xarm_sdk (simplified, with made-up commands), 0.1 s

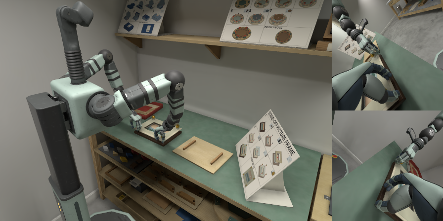R 417 -122 915, 0 1 -100, 0 100 1, 36, tips 13 15 105, 20 64 105, 6 63 105, -8 34 55. L 392 95 916, 0 0 -100, -19 98 0, 36, tips 12 -15 104, 20 -64 106, 7 -64 105, -9 -34 56. Base. Camera -277 -909 1617, 62 65 -43, 72 -69 -1
right.set_servo_cartesian([417.0, -121.8, 915.4, 179.7, -0.1, 179.9])
right.set_gripper_position(376)
right.move_thumb(12.8, 15.1, 104.8)
right.move_index(19.6, 63.9, 105.3)
right.move_middle(5.9, 62.8, 105.0)
right.move_ring(-8.2, 33.9, 55.4)
left.set_servo_cartesian([392.3, 94.6, 916.2, -179.8, -0.3, -169.3])
left.set_gripper_position(376)
left.move_thumb(12.4, -15.3, 104.4)
left.move_index(20.0, -63.5, 105.6)
left.move_middle(7.1, -63.6, 105.4)
left.move_ring(-8.8, -33.7, 55.6)
base.move(0.0, 0.0, 0.0)

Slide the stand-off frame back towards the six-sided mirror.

right.set_servo_cartesian([423.9, -116.0, 914.1, 179.9, 0.1, 177.3])
right.set_gripper_position(383)
right.move_thumb(12.9, 14.9, 104.8)
right.move_index(19.6, 64.0, 105.3)
right.move_middle(5.0, 63.8, 105.1)
right.move_ring(-8.3, 34.1, 55.1)
left.set_servo_cartesian([410.9, 102.1, 913.5, -180.2, 0.1, -171.1])
left.set_gripper_position(372)
left.move_thumb(12.4, -15.5, 104.3)
left.move_index(20.0, -63.6, 105.6)
left.move_middle(5.4, -63.5, 105.0)
left.move_ring(-8.8, -33.7, 55.8)
